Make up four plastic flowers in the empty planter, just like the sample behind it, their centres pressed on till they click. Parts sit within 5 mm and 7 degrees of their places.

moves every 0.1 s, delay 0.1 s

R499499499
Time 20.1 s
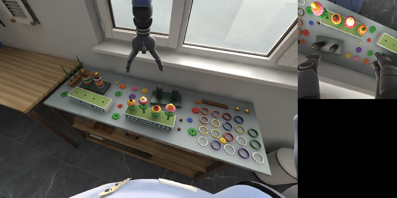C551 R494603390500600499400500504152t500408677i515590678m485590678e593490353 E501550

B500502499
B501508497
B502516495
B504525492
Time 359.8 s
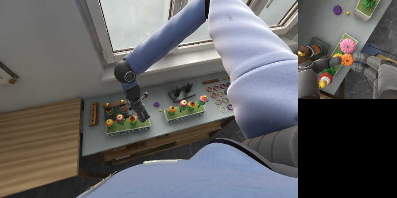C556 R484673341506600505563500423027t500473658i515523660m485522661e560540389 E485555

hold
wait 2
R500500499
hold
hold
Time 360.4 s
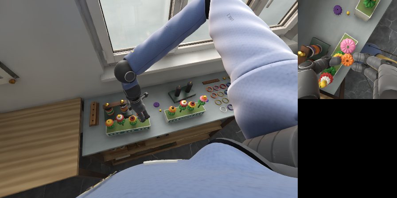C556 R484673341505600505563500423027t500473658i515523660m485522661e560540389 E485555

hold
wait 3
R505501505
R511503510
R514504512
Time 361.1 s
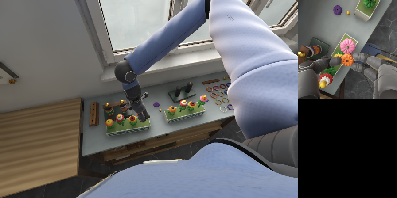C556 R486674342506600505563500423027t500473658i515523660m485522661e564541389 E485555

R512503510
R507503506
R501502501500500500500
R499502499
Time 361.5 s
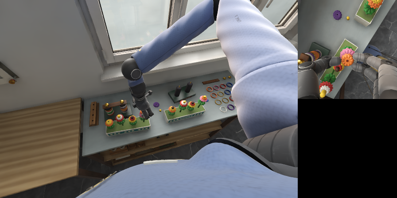C556 R490676346505600505563500423027t500473658i515523660m485522661e569542388 E485555

R499502498
R499503498
R499502499
R500501499
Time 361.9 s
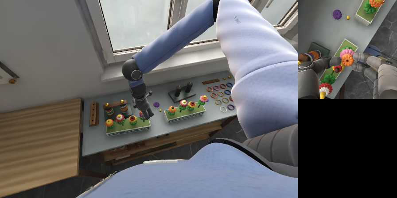C556 R490677346505600505563500423027t500473658i515523660m485522661e569543388 E485555

hold
hold
hold
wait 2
R499504499
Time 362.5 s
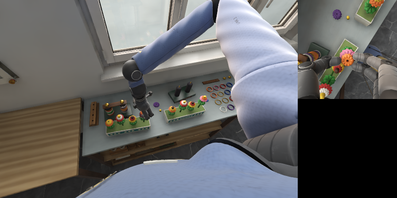C556 R490678346505600505563500423027t500473658i515523660m485522661e569544388 E485555

R499509499
R499507499
hold
hold
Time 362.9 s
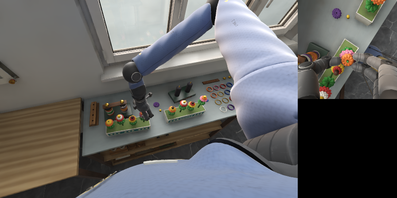C556 R490680346505600505563500423027t500473658i515523660m485522661e569546388 E485555

hold
hold
hold
Rt500501500i500499500m500499500
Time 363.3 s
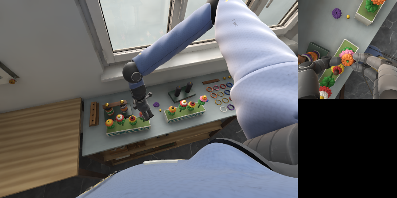C556 R490680346505600505563500423027t500473658i515523660m485522661e569546388 E485555

Rt500501500i500499500m500499500
Rt500498500i500502500m500502500
Rt500497500i500503500m500503500
Rt500496500i500505500m500504500
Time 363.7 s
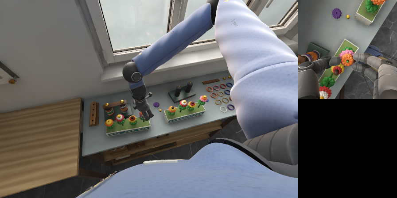C556 R490680346505600505563500423031t500471659i515525660m485524661e569546388 E485555

Ri500505500m500507500
Rt500499500m500505499
hold
hold
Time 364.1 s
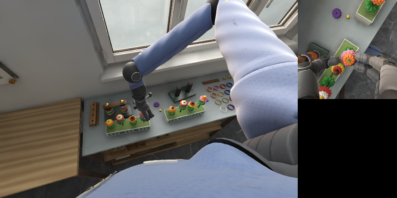C556 R490680346505600505563500423038t500468659i515529660m485529660e569546388 E485555

hold
hold
hold
hold
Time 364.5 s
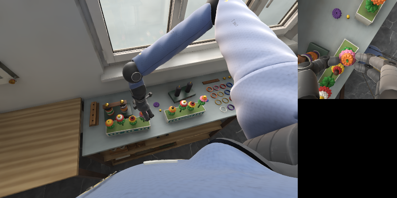C556 R490680346505600505563500423038t500469659i515529660m485530660e569546388 E485555

hold
hold
hold
hold
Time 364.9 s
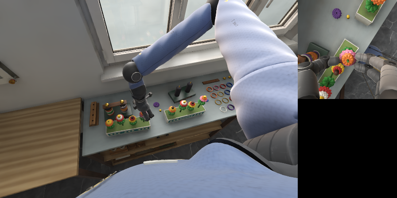C556 R490680346505600505563500423038t500469659i515529660m485530660e569546388 E485555

hold
R500492499e503494499
R501486500e506487499
R507484505
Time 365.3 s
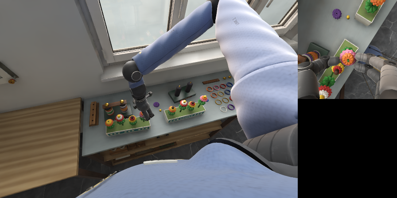C556 R490677346505600505563500423038t500469659i515529660m485530660e569544388 E485555

R514485512500499500500
R517492513499494500500
R515494513499488500500
R512497511500484500500
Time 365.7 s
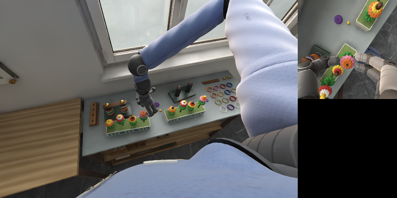C556 R496674352505600504570500428038t500469659i515529660m485530660e580539386 E485555

R510498509500482500500
R510498509499481500500
R511497510499480500500e522494494
R513498511500481500500
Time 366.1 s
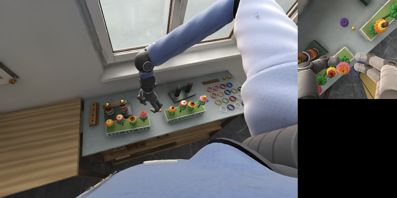C556 R501674356503600504587499450038t500469659i515529660m485530660e588538384 E485555

R515498512500481500500
R517499514499481500500
R517499515499481500500
R516501514500482500500
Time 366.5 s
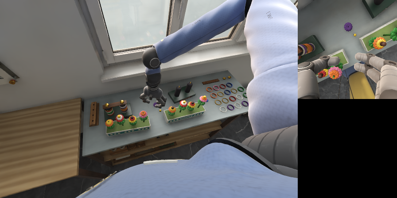C556 R508674362502600503597499476038t500469659i515529660m485530660e598537381 E485555

R514502512500482500500
R512504511499483500500
R510505510499483500500e515499494
R509507508500483500500e512500495
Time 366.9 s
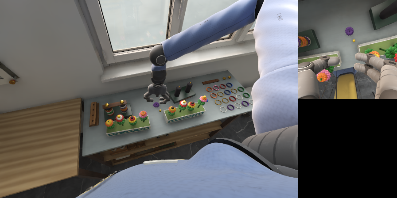C556 R514676367501600502600499501038t500469659i515529660m485530660e605537378 E485555

R509507507500483500500
R509510507500483500500
R509513508500483500500
R511527510499483500500
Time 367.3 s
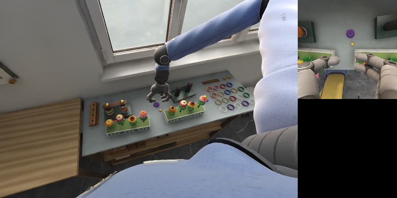C556 R518680371500600502597499526038t500469659i515529660m485530660e609538377 E485555

R513540512499485500500
R513550511500487500500e503529500
R510553508500487500500e499531501
R505552504500488500500e496533502
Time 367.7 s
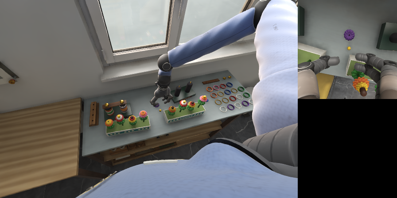C556 R523700375500600500589500546038t500469659i515529660m485530660e609549377 E485555

R502548502501490501500e495532501
R500539500501492501500e500533498
R500526499501495500500e506532495
R500512498e507521495
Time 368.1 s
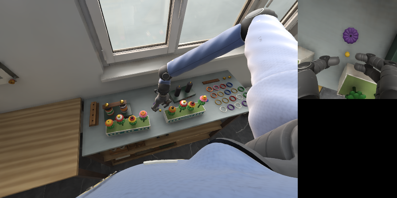C556 R524717376500600500583500556038t500469659i515529660m485530660e608562377 E485555

R499503498
hold
R499499499
hold
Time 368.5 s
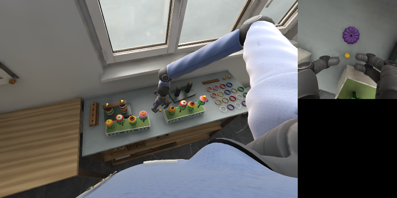C556 R524718376500600500583500556038t500469659i515529660m485530660e609564376 E485555

hold
hold
hold
R498508498t500507500i500495500m500495500e506515496
R498516498e507527493
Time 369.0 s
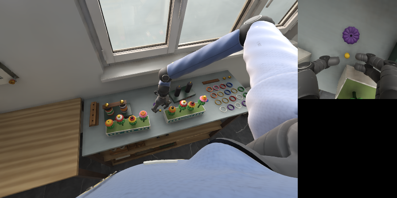C556 R524719376500600500583500556036t500470659i515529660m485529660e609566376 E485555

R499519498i500495500m500495500
R499513499i500496500m500496500
R498510499t500501500m500497500
R499507499t500501499i500497499m500497499
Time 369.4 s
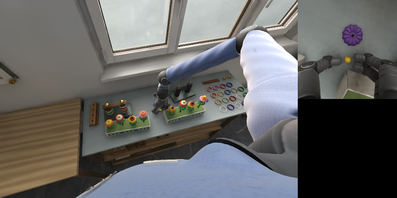C556 R523727376500600500583500556025t500476659i515523660m485523660e609573375 E485555

R499504499t500501500i500499500m500499500
Rt500502499i500497499m500497499
Rt500505498i500495499m500495499
hold
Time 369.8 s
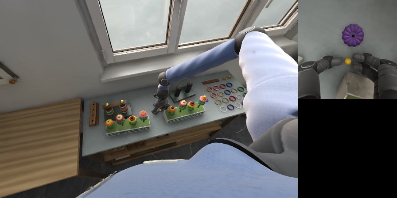C556 R523728376500600500583500556019t500478657i515520659m485520659e609574375 E485555

Rt500502499i500498499
Rt500496502i500504502m500504502
Ri500505502m500505502
Ri500506503m500506503
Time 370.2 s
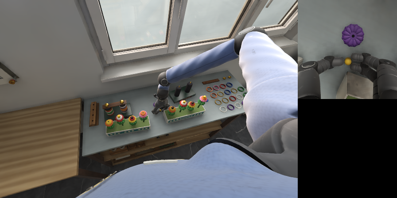C556 R523728376500600500583500556017t500479657i515519659m485519658e609574375 E485555

Rt500498502i500505502m500505503
R500501499t500498502m500505503
R500503499i500504502
hold
hold
Rt500498502m500505503
hold
Rt500497502
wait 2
R501502499t500504501i500496501m500497501
R501500499m500496501
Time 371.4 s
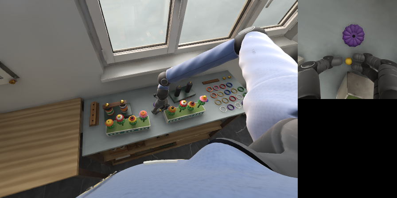C556 R523727376500600500583500556022t500477658i515522660m485521659e609574375 E485555

Ri500495500
Rt500504500i500495500m500495500
Ri500495500m500495500
Rt500503500i500495500m500495500
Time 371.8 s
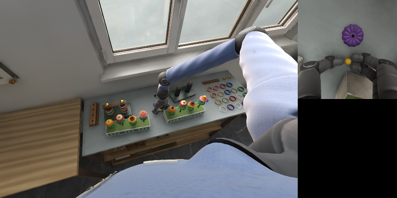C556 R523727376500600500583500556013t500481659i515517660m485517660e609574375 E485555

Rt500503500i500495500m500495500
Rt500498500i500495500m500501500
Ri500495500
Rt500500499i500500499m500499500
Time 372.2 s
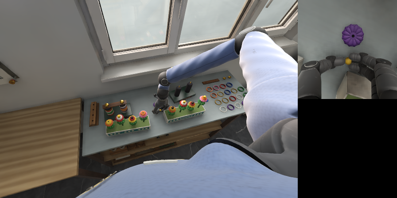C556 R524727376500600500583500556008t500482658i515511660m485514660e609574375 E485555

Rt500503499m500498500
R499500498i500501500
R499499498
R499493498i500499500
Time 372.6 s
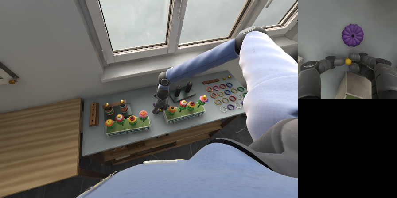C556 R523727376500600500583500556007t500483658i515512659m485514659e609574375 E485555

R499484498
R499472499500502501500
R499463499500505500500
R499454497500507500500
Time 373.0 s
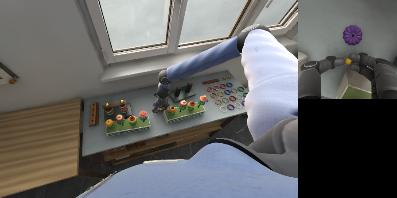C556 R523720376499600500584500554007t500483658i515512660m485514660e612568374 E485555

R497448496500508500500e510470499
R495445495499509500500
R494445494499510499500
R491445491499510499500m500497499
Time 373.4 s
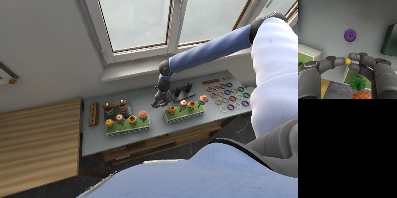C556 R522701375499600501589501545007t500483658i515512660m485514660e615559374 E485555

R487447488499511499500
R485454486499513499500
R485464486499515499500
R486475487499517500500e490486504
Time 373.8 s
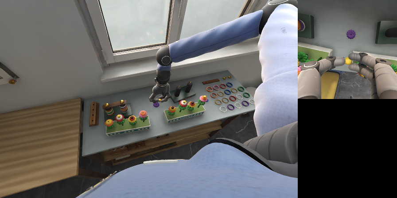C556 R517678370499600500596500528007t500483658i515512660m485514660e614547375 E485555

R487481488500518500500
R488486488500518500500
R487487487499517500500
R486490487499517499500
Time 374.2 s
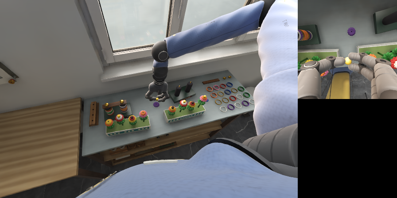C556 R512670366499600501600501502007t500483658i515512660m485514660e610543377 E485555

R484492485499517500500
R482494483500517500500
R481496482500518500500
R479497481500519500500
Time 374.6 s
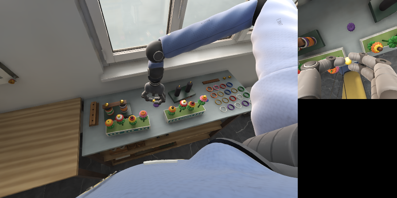C556 R506668360500600500597500477007t500483658i515512660m485514660e602543380 E485555

R479499481499519500500e476500508
R481500482499518500500e474491508
R483500484500518500500e475485507
R485499485500519500500e479491505
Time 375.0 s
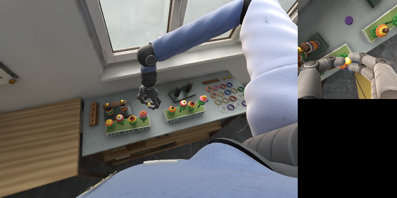C556 R497670353500600500588500452007t500483658i515512660m485514660e590542384 E485555

R486500486500519500500
R488499488500519500500
R488501488500517500500
R483503484500513500500
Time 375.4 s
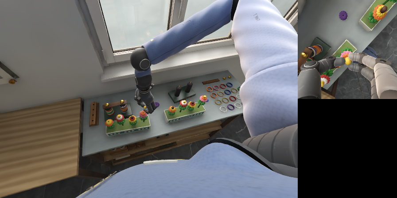C556 R493668349500600500573500432007t500483658i515512660m485514660e584541386 E485555

R478505480500508500500
R480509482500504500500
R486510487t500501500i500498499m500497498
R494507493
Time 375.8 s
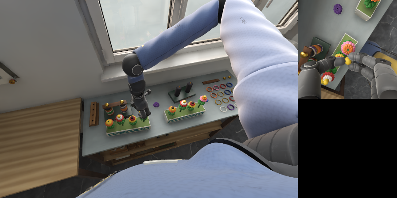C556 R485672341500600500563500423007t500483658i515512660m485514660e571546388 E485555

hold
Ri500499500m500498499
hold
hold
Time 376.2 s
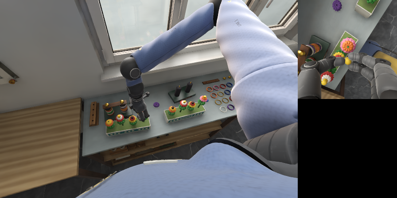C556 R484673341500600500563500423007t500483658i515511660m485513660e570547388 E485555

hold
hold
hold
R506501505e513499498
